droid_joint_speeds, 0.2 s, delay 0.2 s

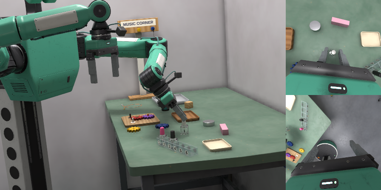R joints 112 47 -99 88 -75 98 -139, 631 -304 305, 0 0 -100, 0 -100 0, 110. L joints 85 19 -100 88 -128 86 -76, 707 89 73, 49 28 -82, 50 -87 0, 36. Torso joints 557. Camera 1452 -1413 502, -52 84 -19, 86 51 -8

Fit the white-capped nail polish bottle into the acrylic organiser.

[0.00, 0.00, 0.00, 0.00, 0.00, 0.00, 0.00, 0.00, -0.02, 0.00, -0.01, -0.01, -0.01, -0.01, 0.01, 0.68, 0.000]
